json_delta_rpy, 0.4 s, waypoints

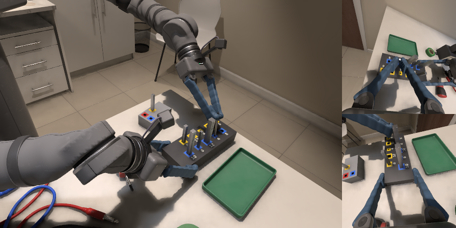R 669 -88 25, 39 66 -64, 86 -51 0, 80. L 730 33 84, 59 -56 -58, -52 -82 26, 2. Camera 735 -448 465, -19 75 -64, 95 30 7

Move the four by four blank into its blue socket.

{"right": {"position": {"x": 0.2, "y": 0.0, "z": 0.0}, "rotation": {"roll": -0.1, "pitch": 0.0, "yaw": 0.0}, "grip": 0.57}, "left": {"position": {"x": -0.8, "y": 2.0, "z": -2.1}, "grip": 0.00}}
